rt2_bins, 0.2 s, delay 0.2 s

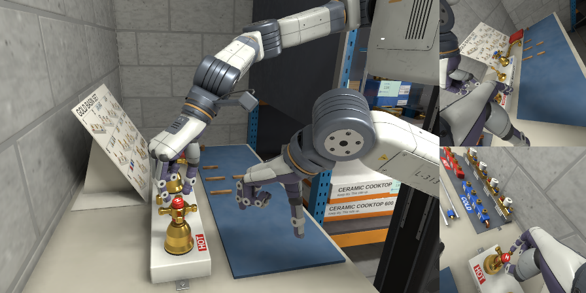R 658 128 158, 1 2 -100, 87 50 2, 14, tips 15 26 124, 15 67 125, 7 43 74, -10 40 66, -21 39 59. L 496 185 127, 0 0 -100, -50 87 0, 96, tips 15 13 123, 24 -106 124, 6 -106 125, -10 -40 66, -21 -39 60. Base. Camera 680 586 416, -20 -92 -35, -98 21 2

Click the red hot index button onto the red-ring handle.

0 128 128 128 128 128 128 239 128 130 128 128 126 128 128 128 128 128 128 128 128 128 128 128 128 128 128 128 128 0 128 128 128 128 128 128 128 128 128 128 128 128 128 128 128 128 128 128
